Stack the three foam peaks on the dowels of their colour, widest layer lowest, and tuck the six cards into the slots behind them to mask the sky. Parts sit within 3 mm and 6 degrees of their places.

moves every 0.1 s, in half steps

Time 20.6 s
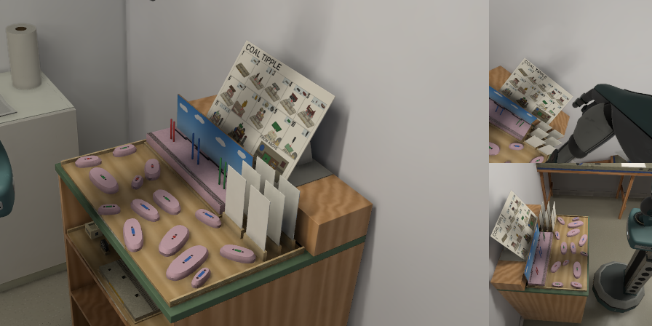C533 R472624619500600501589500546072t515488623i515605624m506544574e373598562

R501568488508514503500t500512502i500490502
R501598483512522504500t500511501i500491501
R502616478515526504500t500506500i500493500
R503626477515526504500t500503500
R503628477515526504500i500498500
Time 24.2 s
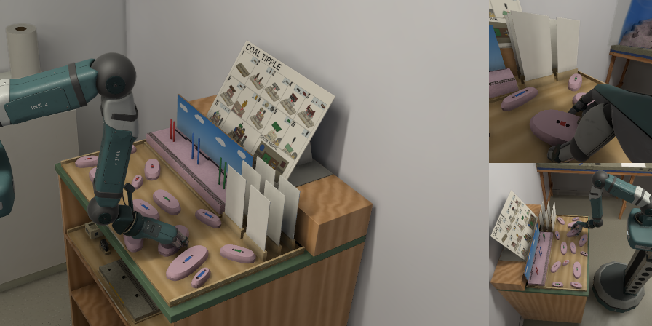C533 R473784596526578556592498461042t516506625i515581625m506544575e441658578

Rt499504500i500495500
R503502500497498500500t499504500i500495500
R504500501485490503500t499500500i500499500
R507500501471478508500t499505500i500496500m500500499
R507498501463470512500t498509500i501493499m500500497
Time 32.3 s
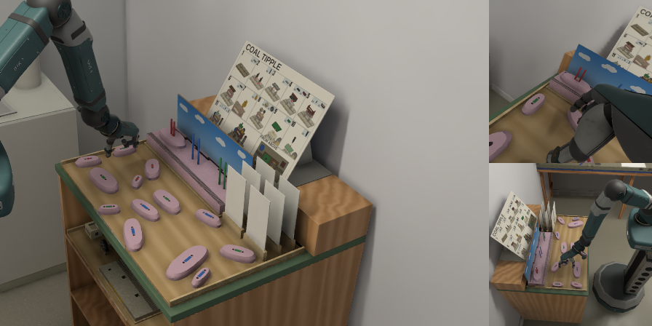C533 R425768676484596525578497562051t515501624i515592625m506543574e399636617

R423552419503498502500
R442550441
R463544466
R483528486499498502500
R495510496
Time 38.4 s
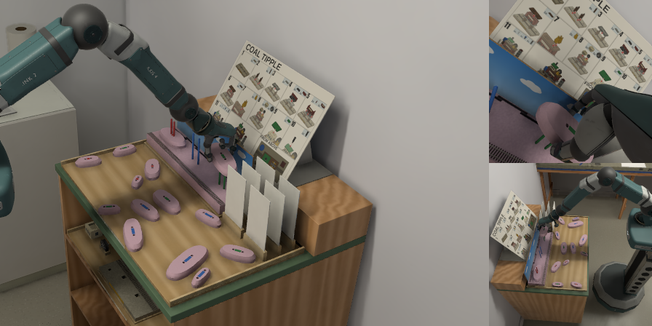C533 R502750652506599514589488544035t515511624i516577625m506545563e424638595

R501508498
R499500504496496499500
R500494510492490497500
R501494518489484494500
R500496520486480492500
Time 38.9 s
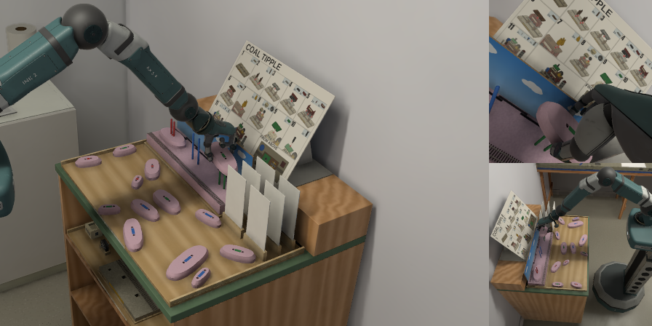C533 R503749653508599511586488550035t515511624i516577625m506545563e423638596

R500498513
R499500504
hold
hold
R500500490506510505500
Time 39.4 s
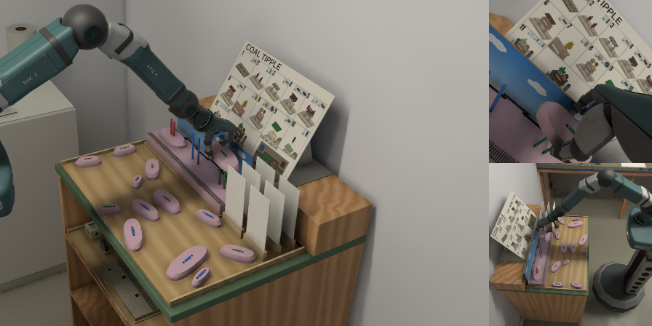C533 R502749655510599507583488555035t515511624i516577625m506545563e423639597

R500500480513520510500
R500504480512518507500
R500508487508510503500
R499508494
R501508498
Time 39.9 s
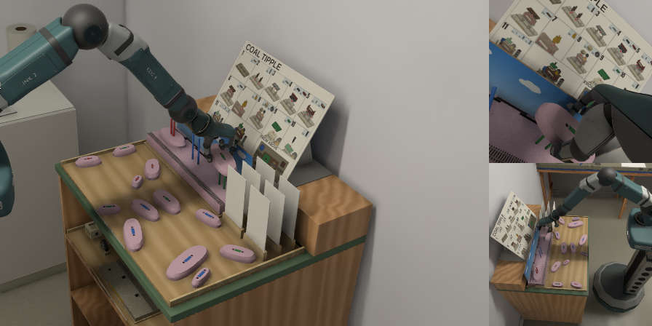C533 R502750652506599514589488544035t515511624i516578625m506545563e424638595

R500500503496496499500
R501494508492490497500
R499494517489484494500
R500496520486480492500
R500498513491486495500
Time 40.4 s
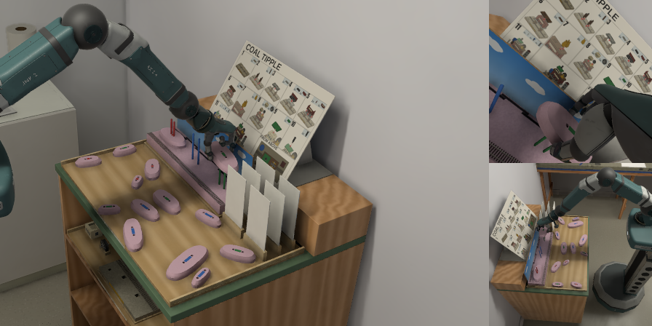C533 R502749654508599509585488552035t515511624i516577625m506545563e423639596

R499500504
hold
hold
R500500490508510503500
R500500480514520508500
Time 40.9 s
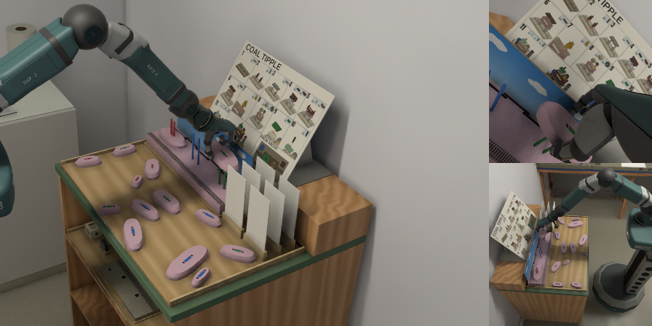C533 R502749654509599508584488553035t515511624i516577625m506545563e423639596

R500504480512518507500
R500508487509512505500
R501508496
hold
R500500503496496499500
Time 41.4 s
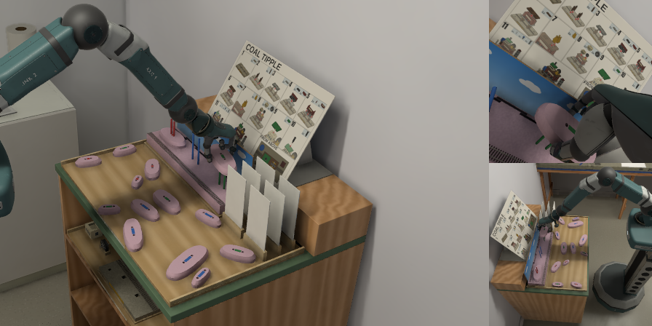C533 R502750652506599514589488544035t515511624i516577625m506545563e424638595

R501494508492490497500
R499494517488484493500
R500496520486480492500
R500500513491486495500
R499500504
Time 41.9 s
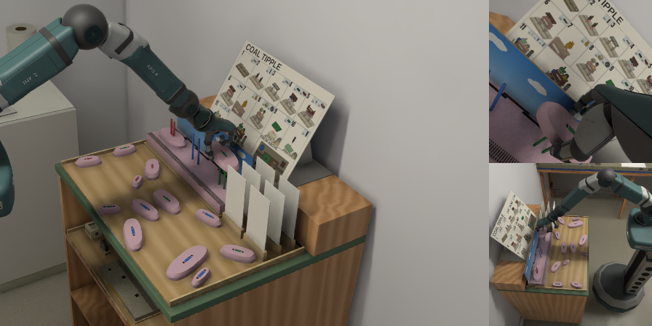C533 R503749655509599506582489556035t515511624i516577625m506545563e423639597

hold
hold
R500500490508510503500
R500500480515520507500
R499502482515518507500
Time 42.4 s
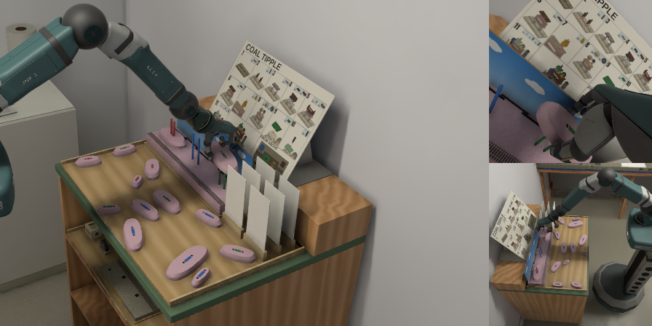C533 R502749653508599511586488549035t515511624i516577625m506545563e423638596

R500506487509512505500
R502508494
R501508498
R500500503497496498500
R500492510492490497500
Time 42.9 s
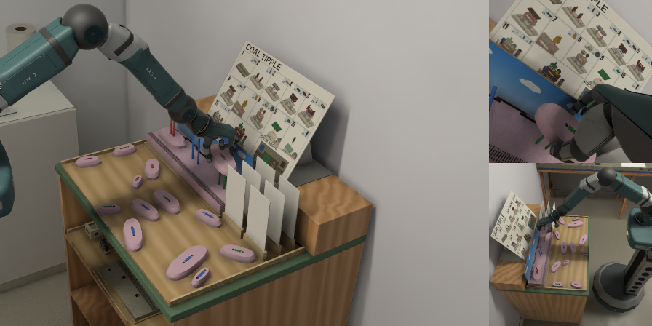C533 R502750652507599514589488545035t515511624i516577625m506545563e424638595

R499494517488484493500
R500496520486480492500
R500498513
R501500506498496499500
hold
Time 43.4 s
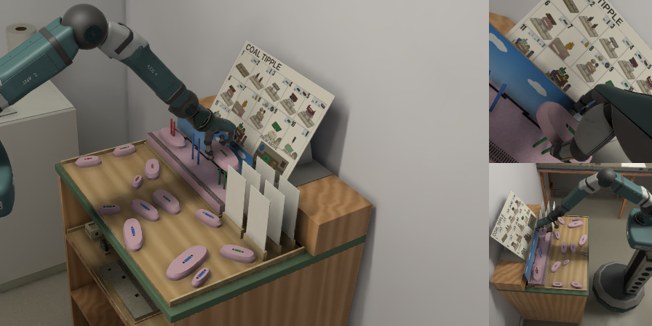C533 R503749655510599507582488555035t515511624i516577625m506545563e423639597

hold
R499500489506510505500
R499500479514520508500
R500504480512518507500
R501508488508512503500
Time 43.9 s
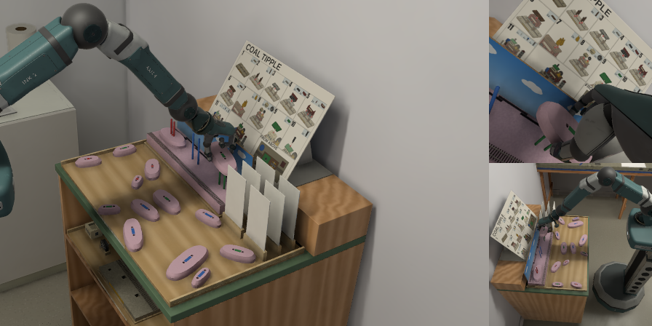C533 R502749652507599513588488546035t515511624i516577625m506545563e423638595

R501508496
R500508497
R500500503496496499500
R500494510492490497500
R499494517489484494500
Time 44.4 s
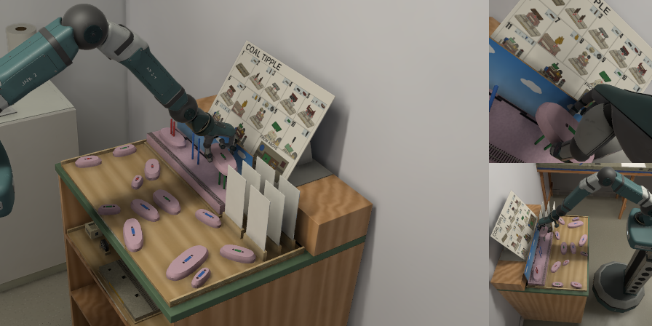C533 R502749652508599512587488547035t515511624i516577625m506545563e423638596

R500496520486480492500
R500498513
hold
hold
hold
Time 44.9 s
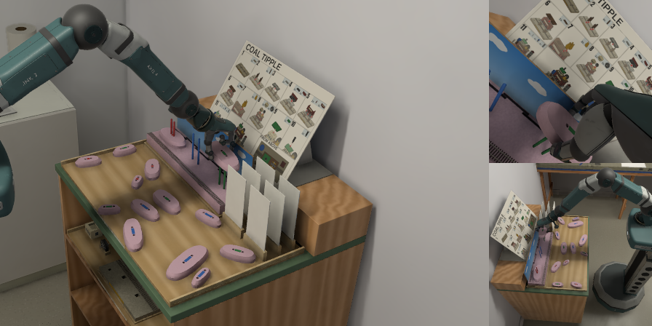C533 R503749655510599507582488556035t515511624i516577625m506545563e423639597

R500500490506510505500
R500502480514520508500
R500504480512518507500
R500506487508512503500
R499508494503506502500
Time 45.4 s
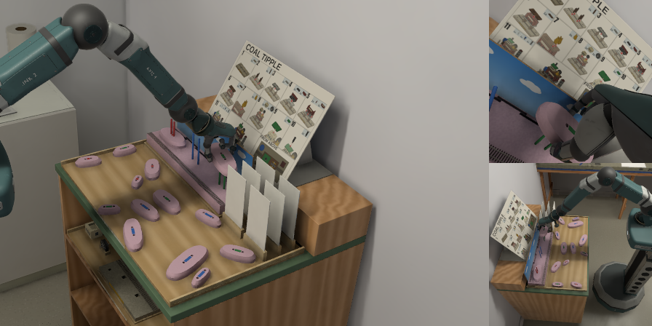C533 R502749652507599514589488545035t515511624i516577625m506545563e424638595

hold
R500500503496496499500
R500494510492490497500
R499494517488484493500
R500496520486480492500
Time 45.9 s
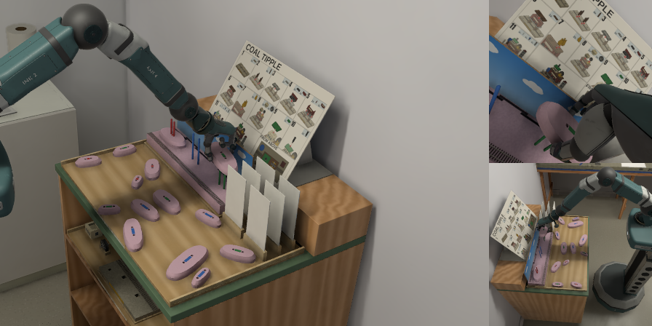C533 R502749653508599511586488549035t515511624i516577625m506545563e423638596

R500498513
R499500504497496498500
hold
R500500500500500500500
R501500498502502501500
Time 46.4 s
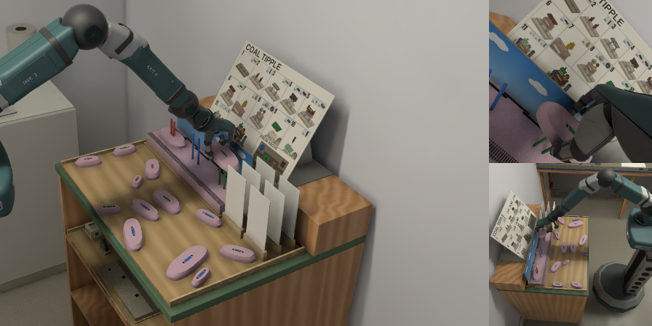C533 R502749655510599506582488556035t515511624i516577625m506545563e423639597

R500500490506512505500
R499500482514520508500
R499502482512518507500
R500508487508512503500
R501508493503506502500
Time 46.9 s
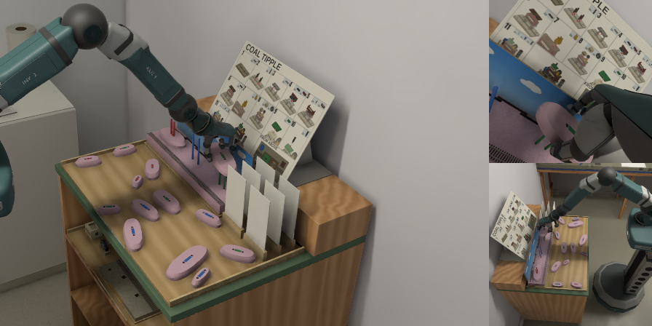C533 R502750652507599514589488545035t515511624i516577625m506545563e424638595

R500508497
R500500503496496499500
R500494510492490497500
R499494517488484493500
R500496520486480492500
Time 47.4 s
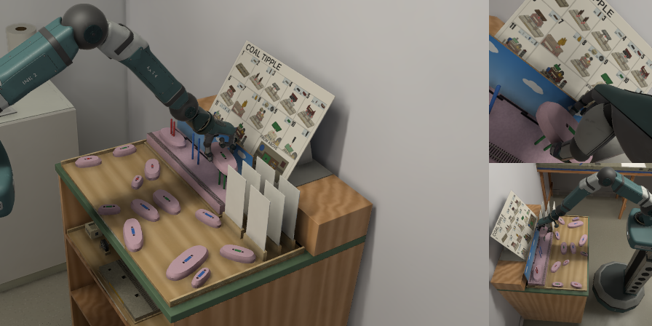C533 R502749653508599510586488550035t515511624i516577625m506545563e423638596

R500498513
R499500504497496498500
hold
R500500500500500500500
hold
R500498500498498499500
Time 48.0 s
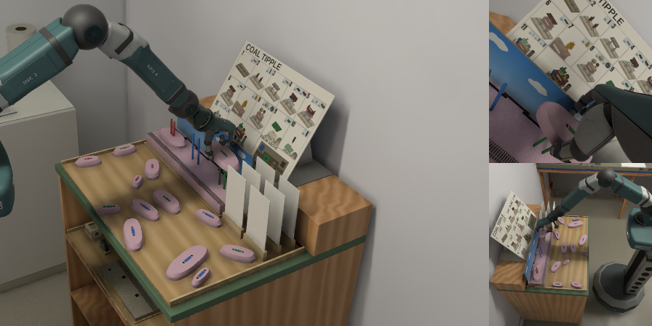C533 R503749655510599506582488556035t515511624i516577625m506545563e423639597

R501498498497496498500
R500500500t501519498i501481497
R500504500
R500508500
R500514500498498499500
